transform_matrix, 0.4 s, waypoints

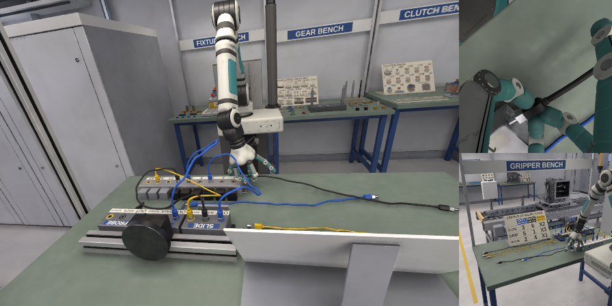R 447 52 36, 1 24 -97, 100 -6 0, 11, tips 0 -16 133, 92 -30 144, 7 11 132, -7 10 132, -90 -29 145. Base. Camera 1152 86 473, -90 -14 -41, -10 99 -11
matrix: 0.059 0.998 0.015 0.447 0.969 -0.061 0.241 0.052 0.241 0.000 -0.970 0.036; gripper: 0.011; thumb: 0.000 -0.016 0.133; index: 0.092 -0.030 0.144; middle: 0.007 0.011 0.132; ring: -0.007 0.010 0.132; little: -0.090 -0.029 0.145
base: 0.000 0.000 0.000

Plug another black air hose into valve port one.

matrix: 0.059 0.998 0.015 0.450 0.969 -0.061 0.241 0.047 0.241 0.000 -0.970 0.046; gripper: 0.000; thumb: 0.000 -0.004 0.124; middle: 0.001 0.002 0.125; ring: -0.001 0.002 0.125; little: -0.089 -0.029 0.145
